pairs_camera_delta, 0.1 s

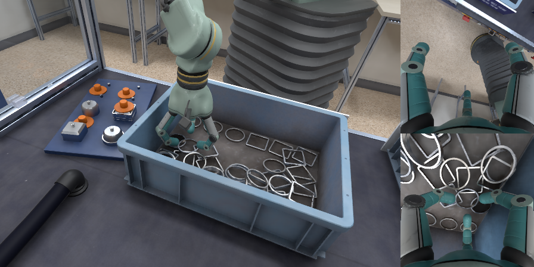R -27 18 597, -7 78 62, -81 -41 41, 48, tips 0 -32 133, 28 16 133, -28 16 133. L 698 -311 534, -7 75 65, -83 32 -46, 142, tips 0 82 147, 71 -41 147, -71 -41 147. Base. Camera 443, 7 -75 -65

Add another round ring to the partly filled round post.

R: position x=-1 y=+10 z=+8 rotation rx=-0.1 ry=-0.1 rz=+0.1 grip=+1 thumb thumb_x=+0 thumb_y=-1 thumb_z=+0 index index_x=+1 index_y=+0 index_z=+0 middle middle_x=+0 middle_y=-1 middle_z=+0 | L: position x=+0 y=+0 z=+0
